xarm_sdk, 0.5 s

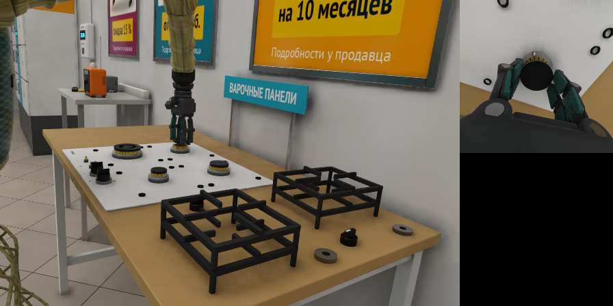R 705 298 61, 0 0 -100, -25 97 0, 57. Base. Camera 283 -966 344, 43 87 -24, 90 -43 7
arm.set_servo_cartesian([704.8, 298.4, 60.9, 180.0, 0.3, -165.3])
arm.set_gripper_position(435)
base.move(0.0, 0.0, 0.0)

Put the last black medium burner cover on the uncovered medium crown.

arm.set_servo_cartesian([704.0, 297.1, 61.2, 179.9, 0.3, -165.3])
arm.set_gripper_position(362)
